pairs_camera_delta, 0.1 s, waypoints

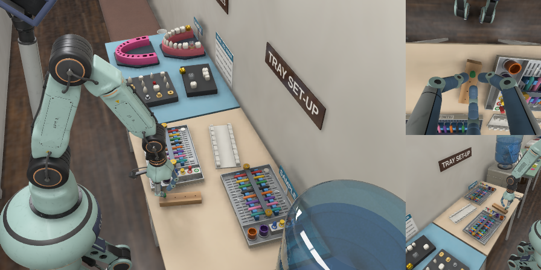R -138 189 1422, 4 71 70, 19 -70 69, 21, tips 0 -18 146, 15 9 146, -16 9 146. Base. Camera 1168, -2 -74 -67

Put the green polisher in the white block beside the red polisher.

position x=+0 y=+16 z=+13 grip=+3 thumb thumb_x=+0 thumb_y=-1 thumb_z=+0 index index_x=+2 index_y=+0 index_z=+0 middle middle_x=-2 middle_y=+1 middle_z=+0 | base forward=+0 left=+0 turn_left=+0.0
